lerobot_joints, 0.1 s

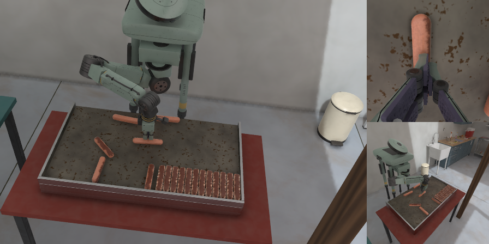R joints 66 113 -75 122 126 -96 144, 561 3 41, -17 -2 -98, -98 -8 17, 0. Torso joints 569. Base. Camera 1789 153 1284, -74 0 -68, -8 99 9
{"j1.pos": 65.9, "j2.pos": 113.2, "j3.pos": -74.9, "j4.pos": 121.6, "j5.pos": 125.6, "j6.pos": -95.8, "j7.pos": 144.5, "grip.pos": 0, "t1.pos": 568.9, "forward.pos": 0.0, "left.pos": 0.0, "turn_left.pos": 0.0}

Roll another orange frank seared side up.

{"j1.pos": 63.1, "j2.pos": 113.3, "j3.pos": -77.5, "j4.pos": 117.7, "j5.pos": 124.3, "j6.pos": -95.7, "j7.pos": 142.8, "grip.pos": 0, "t1.pos": 568.2, "forward.pos": 0.0, "left.pos": -0.2, "turn_left.pos": 0.0}
